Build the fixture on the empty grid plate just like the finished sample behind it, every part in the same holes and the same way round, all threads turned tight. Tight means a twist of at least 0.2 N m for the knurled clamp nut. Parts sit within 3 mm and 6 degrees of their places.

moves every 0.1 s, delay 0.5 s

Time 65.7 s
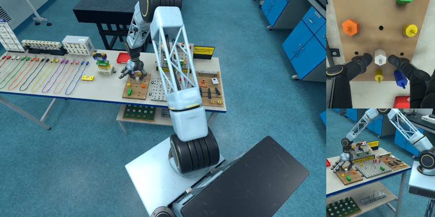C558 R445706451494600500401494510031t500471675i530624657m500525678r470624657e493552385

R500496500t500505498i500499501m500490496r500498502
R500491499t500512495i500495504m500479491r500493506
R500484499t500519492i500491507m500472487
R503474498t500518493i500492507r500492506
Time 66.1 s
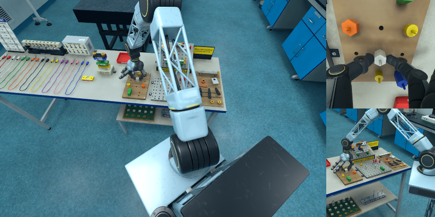C558 R445706451494600500401494510023t500475676i530624657m500521678r470624657e493552386

R508467496t500518493i500492506m500473488r500492506
R521465489i500492506r500492506
R533468481i500492505r500492505
R545478475i500492505r500492505
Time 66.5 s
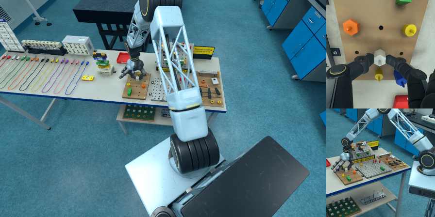C558 R445703451494600501401494510019t500476675i530619662m500518677r470619661e493550384

R551487472i500493504r500492505
R554496470i500492504r500492505
R553501470r500492504
R551508471i500494503
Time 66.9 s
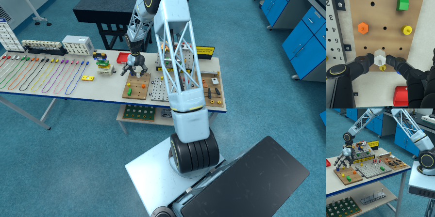C558 R454688446494600501401494510019t500476675i530609669m500518677r470609669e500539377

R547515474i500494503
R537523480r500496501
R525529486
R512528493
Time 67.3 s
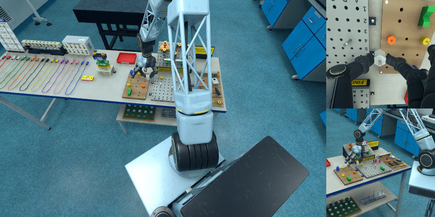C558 R473687435494600501401494510019t500476675i530601673m500518677r470601674e512529369

R505522497500500499500
R501512499
R500504500
hold
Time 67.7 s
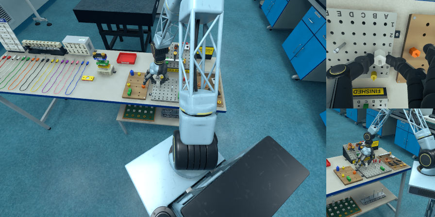C558 R488695427494600501401494510019t500476675i530595676m500518677r470595676e519529369

hold
R500500500500499499500
R499500501499498498500
R499502501
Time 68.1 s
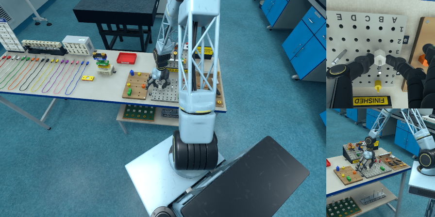C558 R490701426494600501401494510019t500476675i530595676m500518677r470594676e518532372

R499504501
R501505499500499500500
R500505499
R500505500500500500500
R500505500
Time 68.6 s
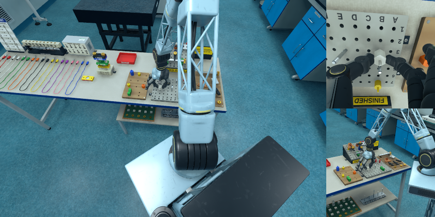C558 R489701426496600500400496509019t500476675i530595676m500518677r470594676e517532373

R500505500
R500505500
R500504500
hold
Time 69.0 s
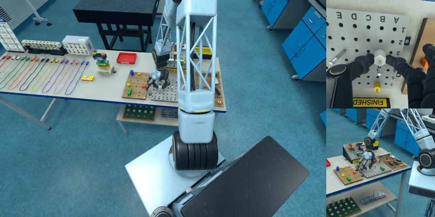C558 R489704426496600500400496508019t500476675i530595676m500518677r470594676e516534374

hold
hold
R500501500t500514495m500480492
Rt500505499m500493498
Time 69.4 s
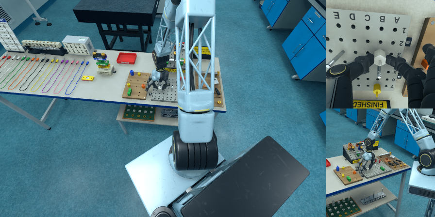C558 R489706426496600500400496508019t500476675i530595676m500518677r470594676e516535375

Rt500499500m500500501
Rm500501500
R500500500t500499500
R500498500t500499500m500500499
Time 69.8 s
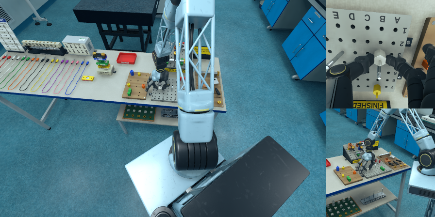C558 R489706426496600500400496508019t500476675i530595676m500518677r470594676e516535376

R500493500t500497500i500504498m500503500r500504498
R500486500t500492500i500512494m500509500r500512494
R496477499t500491500i500517491m500510500r500516491
R490471498t500494500i500516490m500507500r500520488
R476469496t500499500i500514490
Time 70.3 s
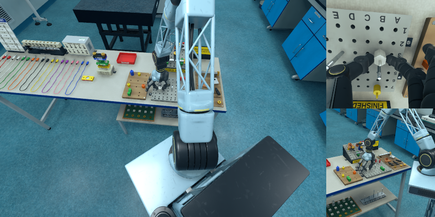C558 R489706426496600500400496508024t500474675i530595676m500521678r470594676e516535375

R461472494i500511492r500510493
R447481492i500510492r500508494
R440490491500501500500i500506495r500507495
R438496491500501501500i500503497r500505496
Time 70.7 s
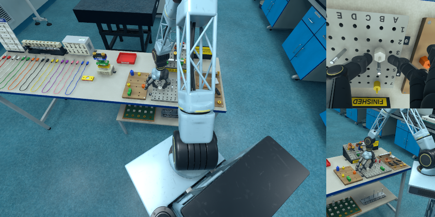C558 R488699426496600500400496508038t500467676i530609670m500529678r470607669e516530370

R438499491500501501500
R438503490500501501500i500502498
R440508490i500504497
R448516492501501501500
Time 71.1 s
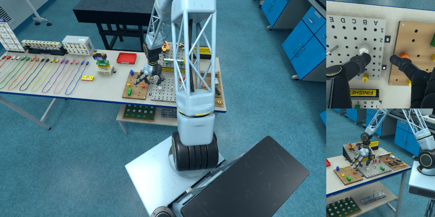C558 R472690423496600500400496508040t500467676i530622660m500530678r470621660e507526365

R460523494i500502498
R477527496
R490525498
R498515500
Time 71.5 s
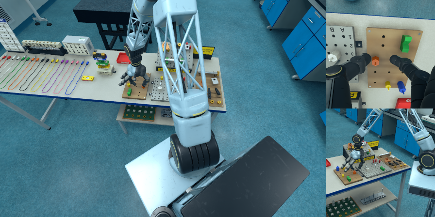C558 R447690420496600500401496510040t500467676i530622660m500530678r470624657e492529364

hold
hold
hold
R500500500
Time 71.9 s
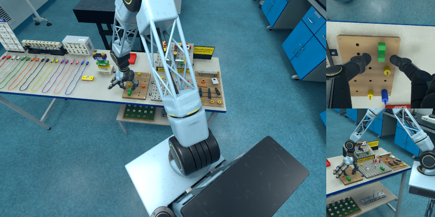C558 R433700417495600501401495511040t500467676i530625657m500530678r470624657e483536368

R500503500t500503500m500497500
R500509499t500504500m500495500
R500514499t500504500
R500515499499499500500t500504500m500495500
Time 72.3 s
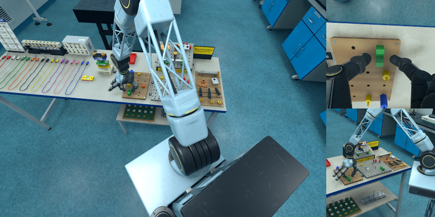C558 R432701417495600501401495511040t500467676i530625657m500530678r470624657e482537369

R500511500t500504500m500495500
R500507500t500504500m500495500
R499504500t500504500m500495500
R499502500t500504500m500495500
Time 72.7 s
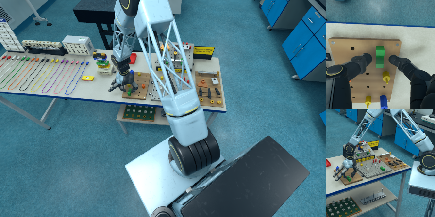C558 R432705417495600501401495511032t500471676i530625657m500526678r470624657e481539370

Rt500504500m500495500
Rt500504500m500495500
Rt500499500m500499500
Rt500506498i500497503m500490496r500497502
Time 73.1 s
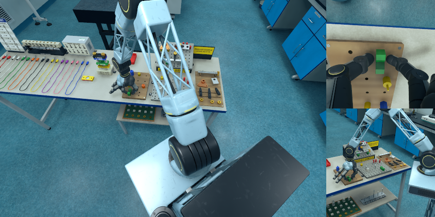C558 R432708417495600500401495510022t500475675i530625657m500520678r470624657e480542372

Rt500513495i500493506m500479491r500493506
R500498500t500519492i500493506m500472486r500492506
R500492500i500492506m500474487r500492506
R500484500t500518493i500492506m500473487r500492506
R504475499i500492506r500492505
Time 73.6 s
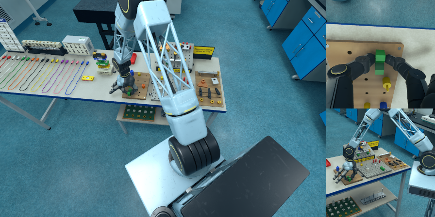C558 R432708417495600500401495510018t500477676i530625657m500518678r470624657e480542372

R510465499i500492505r500492505
R524462498i500492505r500492505
R543465497i500492505r500492505
R558476496i500492505r500492504
